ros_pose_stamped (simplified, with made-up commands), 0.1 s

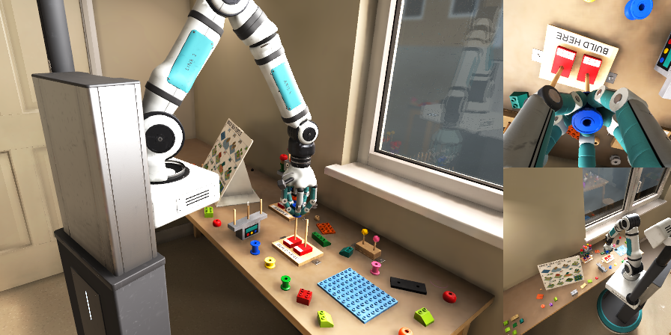R 414 -184 134, 0 1 -100, 77 63 0, 14, tips 0 -14 146, 13 -4 147, 9 13 146, -10 13 147, -14 -5 146. Base. Camera -378 -687 619, 71 62 -35, 66 -75 1
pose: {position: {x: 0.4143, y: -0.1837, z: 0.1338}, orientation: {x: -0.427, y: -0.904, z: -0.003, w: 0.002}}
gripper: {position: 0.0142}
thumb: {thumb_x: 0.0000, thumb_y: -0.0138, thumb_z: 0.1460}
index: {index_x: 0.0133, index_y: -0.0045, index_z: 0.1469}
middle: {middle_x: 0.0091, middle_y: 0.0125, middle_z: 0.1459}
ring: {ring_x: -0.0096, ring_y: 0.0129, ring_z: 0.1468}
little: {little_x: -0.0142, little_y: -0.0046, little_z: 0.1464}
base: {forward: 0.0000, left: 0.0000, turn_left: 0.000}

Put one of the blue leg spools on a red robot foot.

pose: {position: {x: 0.4142, y: -0.1835, z: 0.1306}, orientation: {x: -0.427, y: -0.904, z: -0.003, w: 0.002}}
gripper: {position: 0.0000}
thumb: {thumb_x: 0.0000, thumb_y: 0.0017, thumb_z: 0.1366}
index: {index_x: -0.0105, index_y: 0.0032, index_z: 0.1307}
middle: {middle_x: -0.0042, middle_y: -0.0047, middle_z: 0.1320}
ring: {ring_x: 0.0050, ring_y: -0.0073, ring_z: 0.1312}
little: {little_x: 0.0080, little_y: 0.0031, little_z: 0.1312}
